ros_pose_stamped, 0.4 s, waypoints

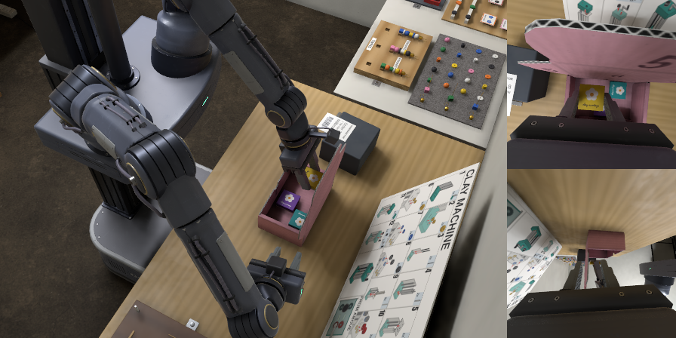R 558 -244 900, -8 85 -52, -98 -15 -10, 34. L 516 -25 878, 34 0 -94, 1 -100 0, 45. Base. Camera 704 -685 1896, -26 50 -83, 89 46 0
right_pose: {position: {x: 0.5576, y: -0.2445, z: 0.8996}, orientation: {x: -0.677, y: 0.550, z: 0.342, w: 0.349}}
right_gripper: {position: 0.0338}
left_pose: {position: {x: 0.5156, y: -0.0252, z: 0.8782}, orientation: {x: -0.985, y: -0.003, z: -0.173, w: 0.001}}
left_gripper: {position: 0.0448}
base: {forward: 0.0000, left: 0.0000, turn_left: 0.000}

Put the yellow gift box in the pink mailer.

right_pose: {position: {x: 0.5961, y: -0.2420, z: 0.8950}, orientation: {x: -0.600, y: 0.592, z: 0.382, w: 0.379}}
left_pose: {position: {x: 0.5157, y: -0.0250, z: 0.8783}, orientation: {x: -0.985, y: -0.003, z: -0.173, w: 0.002}}
left_gripper: {position: 0.0418}
base: {forward: -0.0001, left: -0.0001, turn_left: 0.000}
